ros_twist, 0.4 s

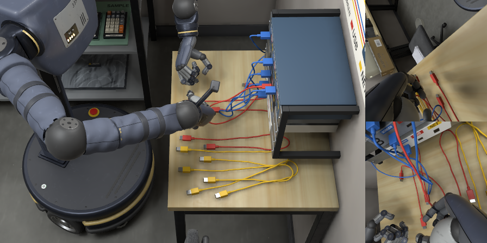R 488 14 104, -61 68 -41, 66 15 -74, 13, tips 15 27 125, 16 66 126, 6 44 74, -10 40 66, -22 39 59. L 470 106 69, 81 -15 -57, 41 84 35, 10, tips 17 -29 105, 18 -64 107, 6 -43 73, -10 -40 65, -21 -39 59. Camera 886 -827 1394, -26 49 -84, 90 43 -3

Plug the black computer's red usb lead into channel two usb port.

right_twist: {linear: {x: 0.000, y: 0.000, z: 0.000}, angular: {x: 0.00, y: 0.00, z: 0.00}}
right_gripper: {position: 0.012}
right_thumb: {thumb_x: 0.000, thumb_y: 0.000, thumb_z: 0.000}
right_index: {index_x: 0.000, index_y: 0.000, index_z: 0.000}
right_middle: {middle_x: 0.000, middle_y: 0.000, middle_z: 0.000}
right_ring: {ring_x: 0.000, ring_y: 0.000, ring_z: 0.000}
right_little: {little_x: 0.000, little_y: 0.000, little_z: 0.000}
left_twist: {linear: {x: 0.023, y: 0.053, z: -0.044}, angular: {x: -0.25, y: 0.38, z: 0.57}}
left_gripper: {position: 0.013}
left_thumb: {thumb_x: 0.000, thumb_y: 0.000, thumb_z: 0.000}
left_index: {index_x: 0.000, index_y: 0.000, index_z: 0.000}
left_middle: {middle_x: 0.000, middle_y: 0.000, middle_z: 0.000}
left_ring: {ring_x: 0.000, ring_y: 0.000, ring_z: 0.000}
left_little: {little_x: 0.000, little_y: 0.000, little_z: 0.000}
